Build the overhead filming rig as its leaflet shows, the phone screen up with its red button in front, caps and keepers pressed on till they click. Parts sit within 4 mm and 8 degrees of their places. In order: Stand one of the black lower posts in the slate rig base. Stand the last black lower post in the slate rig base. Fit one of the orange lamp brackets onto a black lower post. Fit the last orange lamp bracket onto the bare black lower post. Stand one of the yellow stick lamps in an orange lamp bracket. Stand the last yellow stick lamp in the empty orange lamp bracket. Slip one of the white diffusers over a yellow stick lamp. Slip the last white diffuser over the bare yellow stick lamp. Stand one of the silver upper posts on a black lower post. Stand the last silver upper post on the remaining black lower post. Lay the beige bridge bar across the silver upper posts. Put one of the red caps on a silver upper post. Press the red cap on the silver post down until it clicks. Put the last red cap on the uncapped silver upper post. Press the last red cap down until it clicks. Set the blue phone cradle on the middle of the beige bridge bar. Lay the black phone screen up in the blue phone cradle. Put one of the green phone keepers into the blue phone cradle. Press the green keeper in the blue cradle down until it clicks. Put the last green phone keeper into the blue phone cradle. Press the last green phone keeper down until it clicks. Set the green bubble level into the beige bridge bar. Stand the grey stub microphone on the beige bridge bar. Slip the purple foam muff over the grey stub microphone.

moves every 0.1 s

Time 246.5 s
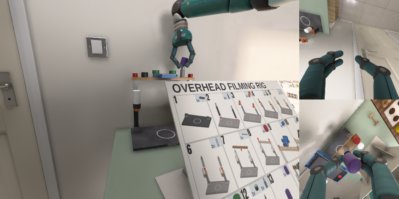C510 R538477382509600495586490449020t500481646i512517646m488518647e578438328 L414430307485590540407500464028t500523645i512478647m488478647e465425244 E454511

Ri500501500
hold
Rt500498500i500503500m500502500
Rt500494500i500507500m500506500
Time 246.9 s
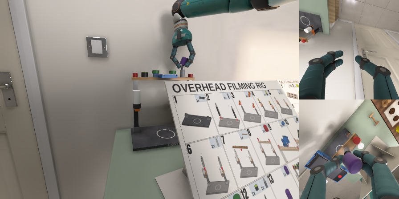C510 R538477382508600495586490449020t500481646i512518646m488518647e578438328 L414430307485590540407500464028t500523645i512478647m488478647e465425244 E454511

Rt500492500i500508500m500508500
hold
hold
hold
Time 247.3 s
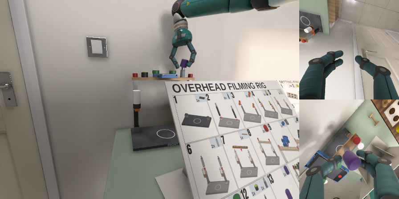C510 R538477382508600495586490449035t500473646i512526646m488526647e578438328 L414430307485590540407500464028t500523645i512478647m488478647e465425244 E454511

Ri500501500
hold
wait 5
R500499500t500496500i500504500m500504500
R500498500501500501500
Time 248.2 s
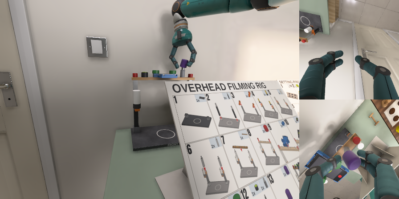C510 R538477382508600495586490449040t500471646i512528647m488528647e578438328 L414430307485590540407500464028t500523645i512478647m488478647e465425244 E454511

R500496500502500502500i500503500
R500495500503500503500
R500494500504500504500
R500494500504500504500
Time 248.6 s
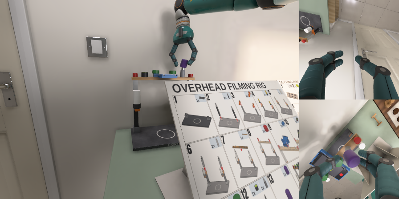C510 R538475382503600500586497449044t500469646i512530647m488530647e581438327 L414430307485590540407500464028t500523645i512478647m488478647e465425244 E454511

R501495500504500504500
R500496500503500503500
hold
R500499500
